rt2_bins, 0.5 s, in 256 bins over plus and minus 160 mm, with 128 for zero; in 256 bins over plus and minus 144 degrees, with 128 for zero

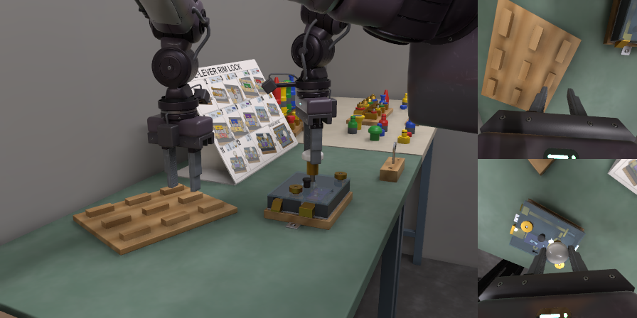R 372 31 957, -1 -1 -100, 83 -56 0, 43. L 445 297 943, 0 -1 -100, -93 -37 0, 39. Base. Camera -214 708 1208, 74 -61 -28, -64 -77 -2

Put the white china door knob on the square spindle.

0 128 128 124 128 128 128 180 128 128 128 128 128 128 165 128 128 128
